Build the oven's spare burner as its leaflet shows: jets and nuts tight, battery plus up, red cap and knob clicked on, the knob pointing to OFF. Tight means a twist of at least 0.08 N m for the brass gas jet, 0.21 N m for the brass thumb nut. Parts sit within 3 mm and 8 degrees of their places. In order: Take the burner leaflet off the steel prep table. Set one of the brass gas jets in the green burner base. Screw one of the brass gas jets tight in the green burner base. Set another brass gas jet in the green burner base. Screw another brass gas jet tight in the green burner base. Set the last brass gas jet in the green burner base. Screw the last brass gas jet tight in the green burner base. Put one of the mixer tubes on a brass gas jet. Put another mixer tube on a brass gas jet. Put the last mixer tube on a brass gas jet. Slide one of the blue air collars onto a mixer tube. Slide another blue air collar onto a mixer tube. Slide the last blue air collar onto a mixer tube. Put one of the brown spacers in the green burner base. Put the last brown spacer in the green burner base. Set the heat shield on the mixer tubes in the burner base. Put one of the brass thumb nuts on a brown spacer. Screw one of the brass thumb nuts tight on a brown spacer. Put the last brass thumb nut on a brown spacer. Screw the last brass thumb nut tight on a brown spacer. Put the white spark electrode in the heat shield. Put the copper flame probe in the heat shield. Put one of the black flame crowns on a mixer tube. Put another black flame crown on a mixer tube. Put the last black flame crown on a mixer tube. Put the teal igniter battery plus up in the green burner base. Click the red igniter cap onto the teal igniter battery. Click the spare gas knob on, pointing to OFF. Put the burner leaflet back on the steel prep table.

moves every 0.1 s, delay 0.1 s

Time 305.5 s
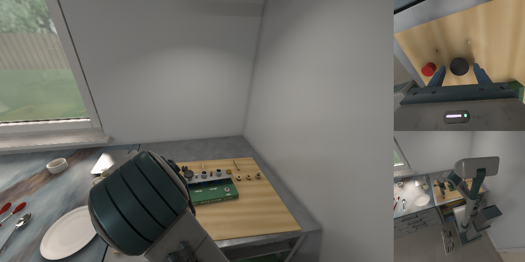C529 R451654345500600500507500600068e481542281

R501504500
R500501500500500501460
R500501500500500500460
R500500500500501500460
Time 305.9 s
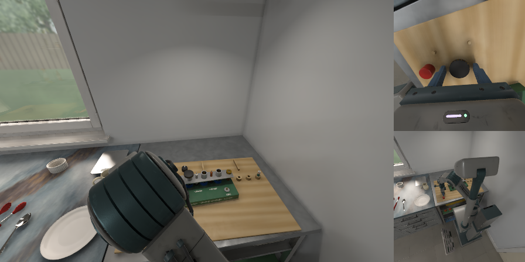C529 R451655345500600500508500600047e481543281

R500500500500500500490
R500499500499500500490
R500493500499500500490
R500483500
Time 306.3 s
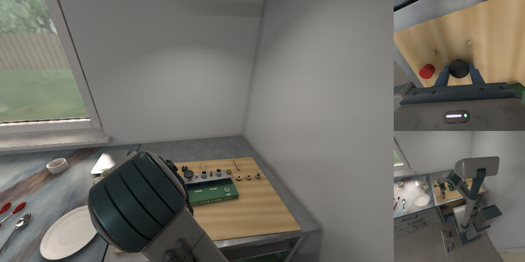C529 R451655345500600500508500600046e481543282

R500467500
R501455500
R504449502
R509449506
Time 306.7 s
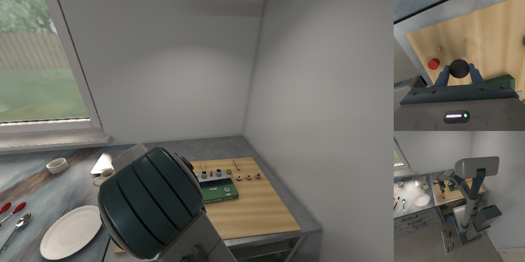C529 R451638345500600500508500600046e489537278

R521455514
R534463522
R547477530
R554489535
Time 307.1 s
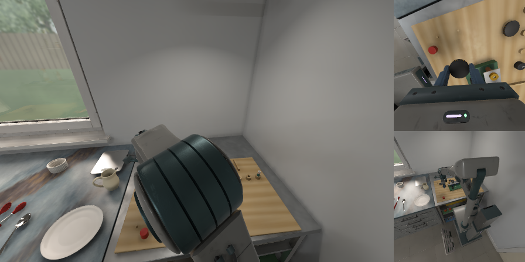C529 R463623353500600500508500600046e499533279

R558497538e506501516
R558499538
R557499537501499499500
R557499537
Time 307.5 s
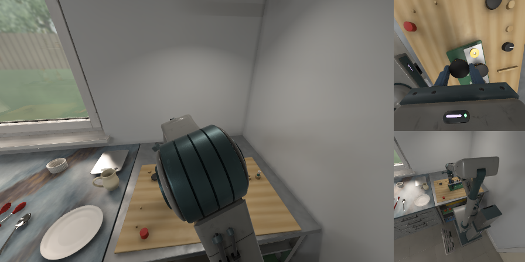C529 R487622368500600500508500600046e501534286

R553499534
R547500530500500500500
R535506523
R525513516
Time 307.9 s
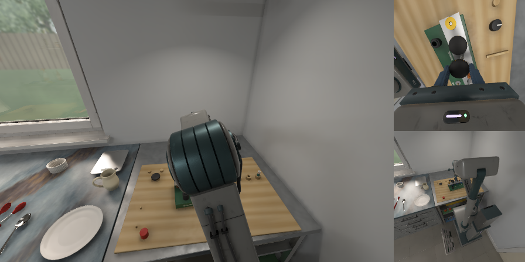C529 R506623380500600500507501600046e502537297

R512515508
R505512503
R501506500
hold
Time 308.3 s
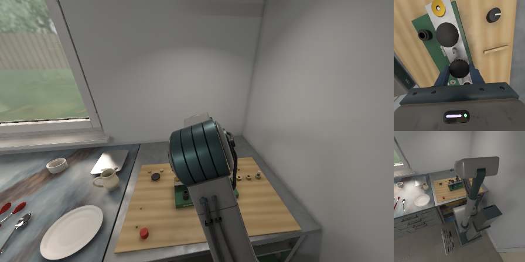C529 R509628382500600500507500600046e501538300

hold
hold
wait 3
R500502500
R499505500
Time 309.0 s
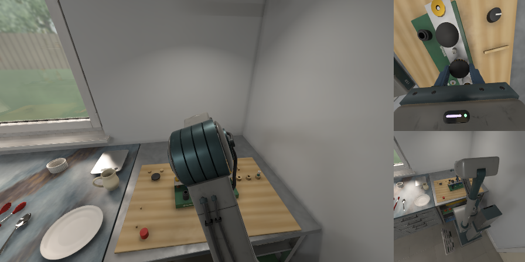C529 R509628382500600500507500600046e501538300

R499507500
R500507500
R501506500
R501505500
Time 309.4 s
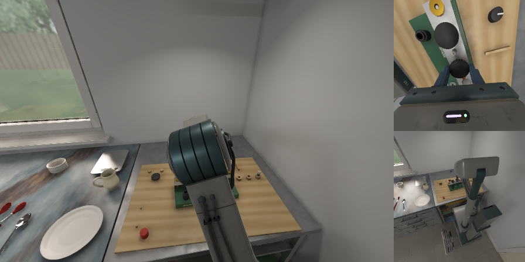C529 R509631382500600500507500600046e501539301

R500503500
hold
hold
R500501500500500500513
hold
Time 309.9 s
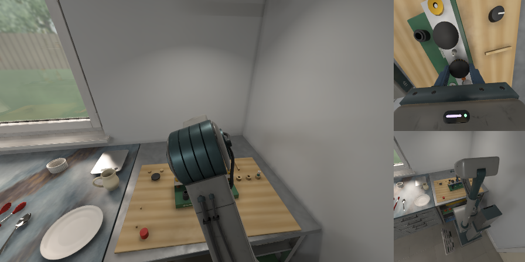C529 R509632382500600500507500600046e500539301

hold
hold
R500495500
R500487500
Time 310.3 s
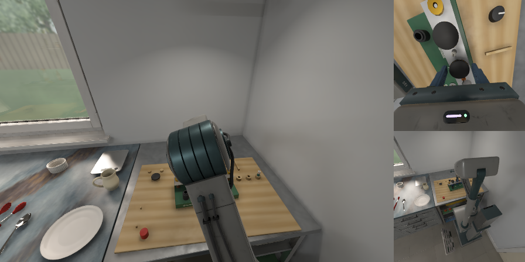C529 R509632382500600500507500600059e500539301

R496477501
R489468502500499500500
R474472506500497500508e493501495
R457486509500496500500
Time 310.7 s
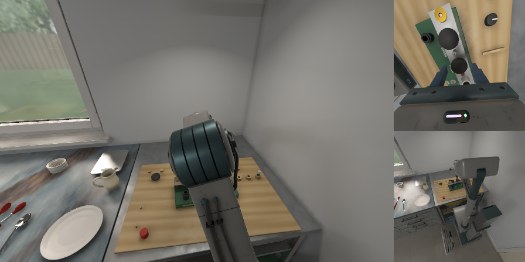C529 R506622383500600500506500600059e502538299

R442503512500494500500
R435512514500494500500
R433516514500493500500
R432517514500493500500
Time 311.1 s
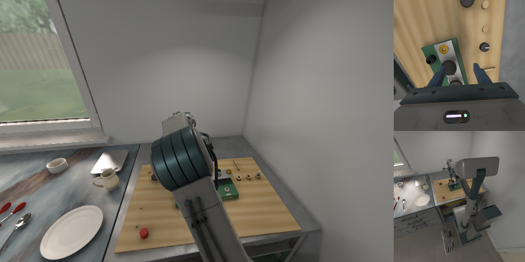C529 R480624388500600500497500600067e490545303

R433517514500493501500
R434517514500494501500
R440521513500495501500
R451527511500495500500
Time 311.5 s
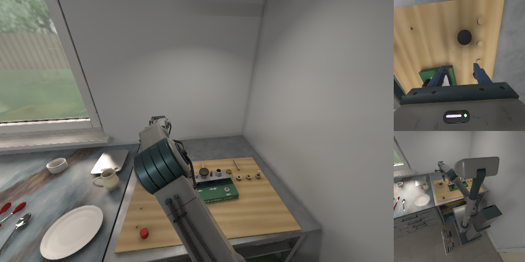C529 R456630393500600500489500599067e481554309

R466532508501496501500
R480534505501498501500e485521508
R490530502e489515504
R496521501
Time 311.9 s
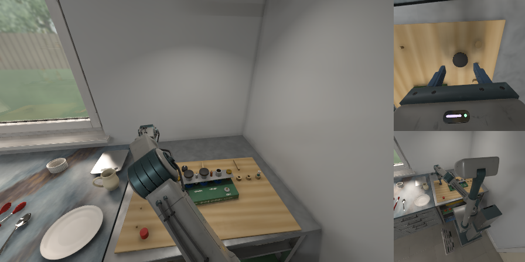C529 R443644396500600500485500599067e472567315

R500512500
hold
hold
hold
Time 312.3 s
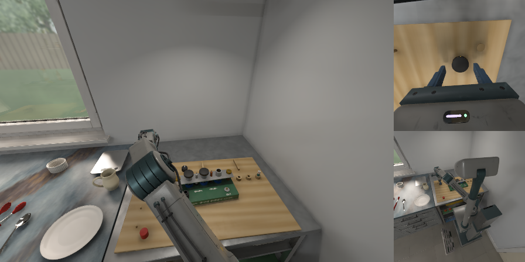C529 R443647396500600500485500599067e472568315

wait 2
R501504501
R501509502
R502515502
R501517501
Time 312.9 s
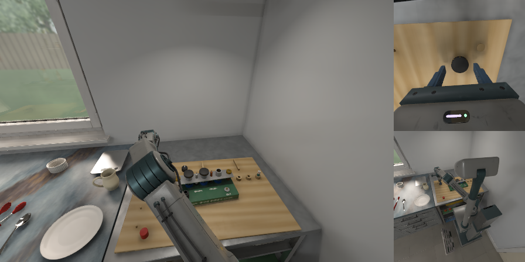C529 R443648397500600500485500599067e471568316

R501513500
R500508500500499500500
R500504500
R500502500500500500460
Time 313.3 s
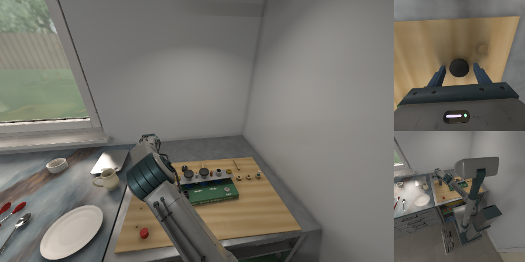C529 R443654397500600500484500599067e471570317

R500501500500500500460
R500500500500500500460
R500500500500500500490
R500499500500500500490
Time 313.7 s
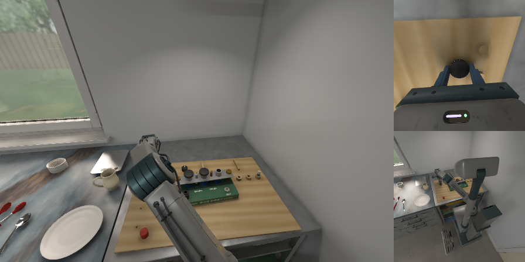C529 R443654397500600500484500599046e471571317

R500492500500500500490
R500482500
R501467500
R501454500
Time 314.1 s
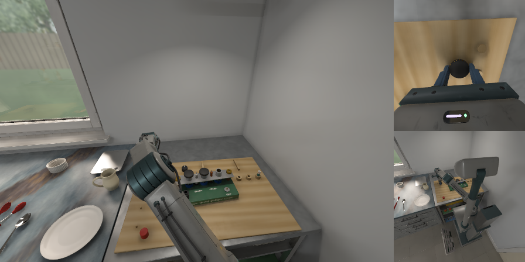C529 R443648397500600500484500599046e472568316

R505447500
R512448498
R527455496
R542464494
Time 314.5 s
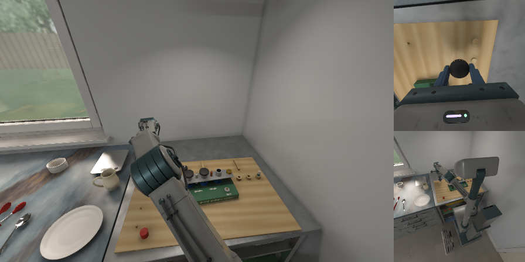C529 R448628396500600500484500599046e478560313

R557478493500501500500e522471485
R565490492
R568497491499501499500
R569498491
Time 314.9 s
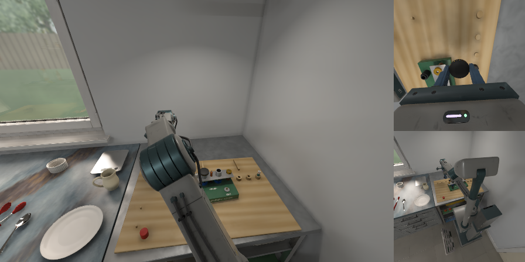C529 R473622393499600500485500599046e488549307

R570498491500501499500
R569499491
R569499490500501500500
R568499491
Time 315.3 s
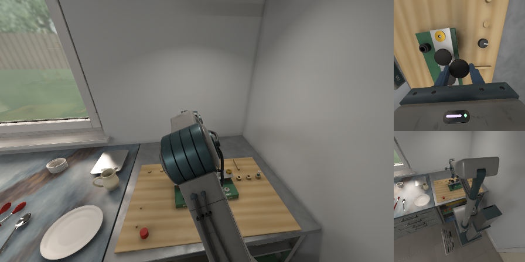C529 R500622389500600500486500599046e499541304

R564498492
R556499493500501499500e516494500
R543506494
R529513496
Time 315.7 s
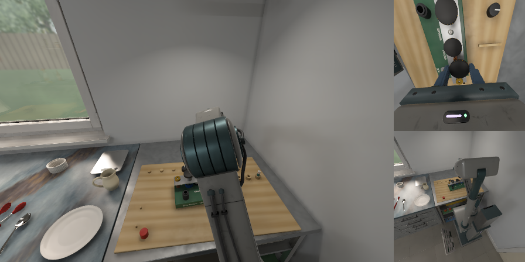C529 R521622386500600500487500599046e506538303

R516515498
R506512500
R501506499
R500502499
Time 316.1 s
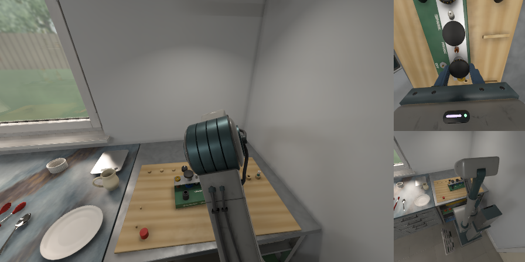C529 R527628385500600500487500599046e508539305

hold
hold
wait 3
R499502501
R499504501
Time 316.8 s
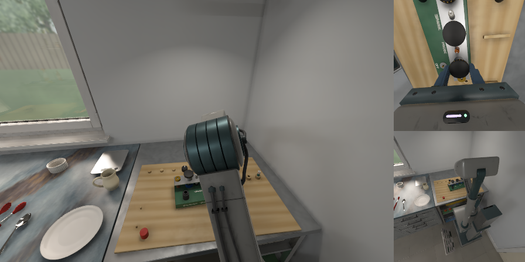C529 R527628385500600500487500599046e507539305

R499506500
R500506500
R500506500
R500506500
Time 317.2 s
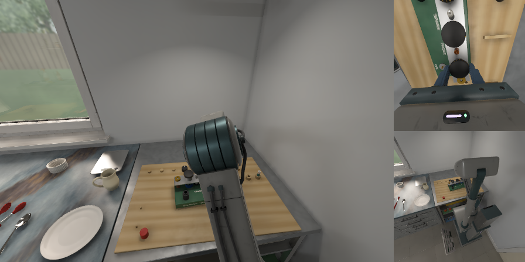C529 R527630386500600500487500599046e507540306

hold
hold
hold
R500500500500500500513
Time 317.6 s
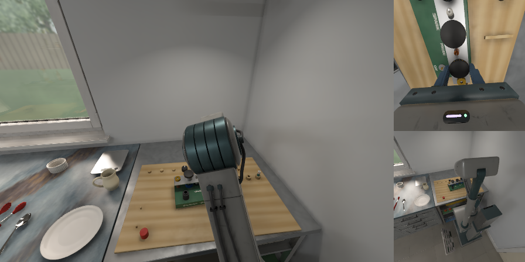C529 R527631386500600500487500599046e507540307

hold
hold
hold
R500499500
R500492500
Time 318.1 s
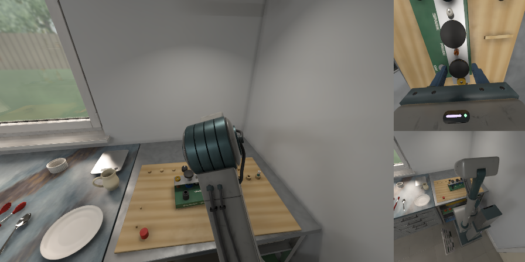C529 R527631386500600500487500599059e507540307

R501484500500501500500
R507477501500505500500
R517476504499510500475
R533487507499518500500
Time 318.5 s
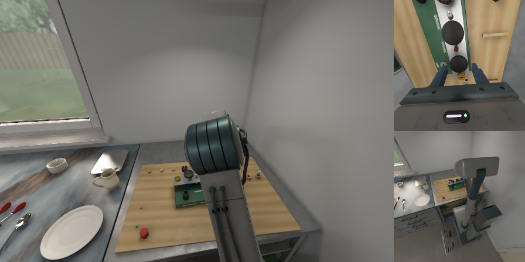C529 R530623386500600500494500600045e508539305

R547503510500525500500
R557515512500532500500
R562519513500537500500
R565520514500539500500
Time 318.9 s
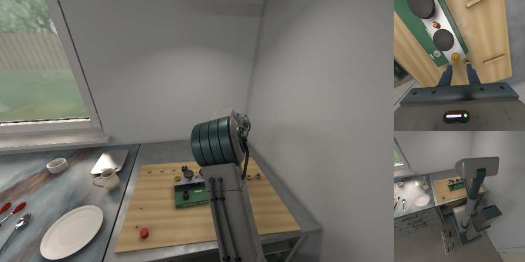C529 R551627391500600499535501594034e512544316

R564520514501538500500e516528541
R561519513501534500500
R555517511500529500500
R546515509500522500500
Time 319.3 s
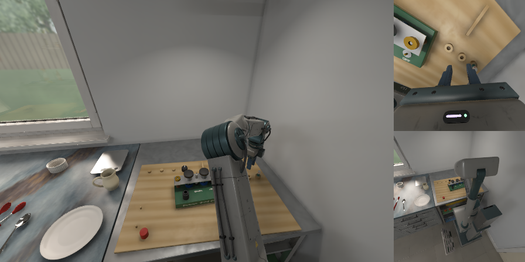C529 R573634395499600499572501570034e517552328

R535513507501515499500
R520512504501508499500
R509510502
hold
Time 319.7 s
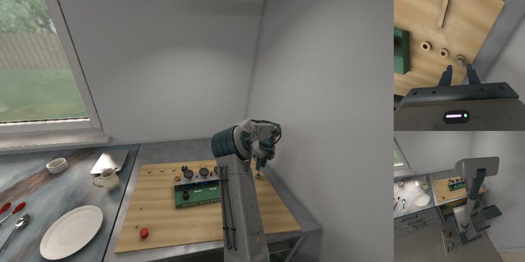C529 R585640398500600500584500555034e525560337

R500502500
hold
hold
hold
R499507500
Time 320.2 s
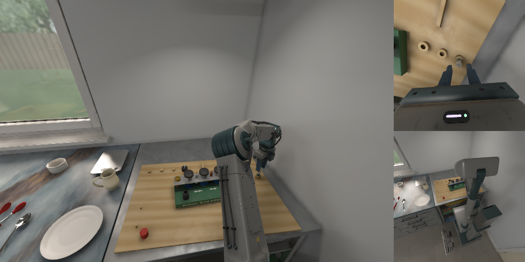C529 R585640398500600500584500555034e525560337

R498514499
R498517500
R499513500
R500507500
